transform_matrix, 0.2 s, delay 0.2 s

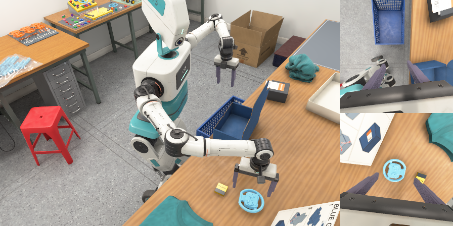R 569 -371 95, 0 1 -100, -100 -3 0, 128. L 316 251 157, 5 0 -100, 98 -20 5, 77. Base. Camera 517 -1008 1058, -31 67 -67, 93 37 -6
right matrix: 0.032 -0.999 0.001 0.569 -0.999 -0.032 0.008 -0.371 -0.008 -0.002 -1.000 0.095; gripper: 0.128
left matrix: 0.202 0.978 0.053 0.316 0.979 -0.202 0.003 0.251 0.014 0.051 -0.999 0.157; gripper: 0.077
base: 0.000 0.000 0.000

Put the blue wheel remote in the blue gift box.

right matrix: 0.036 -0.999 0.000 0.573 -0.999 -0.036 -0.004 -0.375 0.004 0.000 -1.000 0.095
left matrix: 0.202 0.978 0.052 0.316 0.979 -0.203 0.002 0.250 0.013 0.051 -0.999 0.157
